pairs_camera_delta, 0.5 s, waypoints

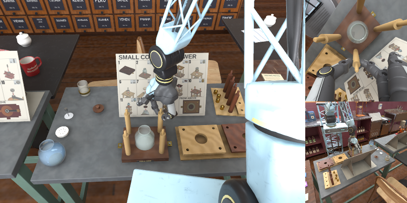R 34 47 821, -3 69 73, -67 -55 50, 15, tips 0 -20 175, 30 102 174, 0 19 178, -30 95 176. Camera 765, 1 -70 -71

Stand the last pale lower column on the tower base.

position x=+0 y=+1 z=+0 grip=+14 thumb thumb_x=+0 thumb_y=-9 thumb_z=+0 index index_x=+0 index_y=+10 index_z=-6 middle middle_x=+0 middle_y=+8 middle_z=+0 ring ring_x=+0 ring_y=+12 ring_z=-6
